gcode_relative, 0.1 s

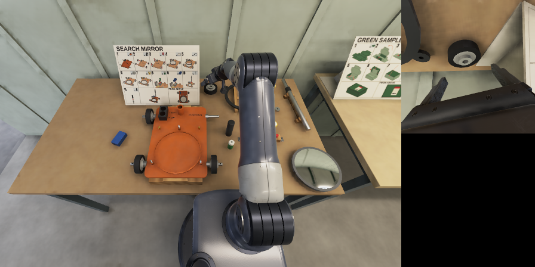R 786 93 74, 55 32 -77, -50 86 0, 105. Base. Head 0 57. Camera 11 153 716, 54 0 -84, 0 -100 0

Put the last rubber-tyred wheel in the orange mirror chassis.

G91 G1 X-0.6 Y0.1 Z-5.0
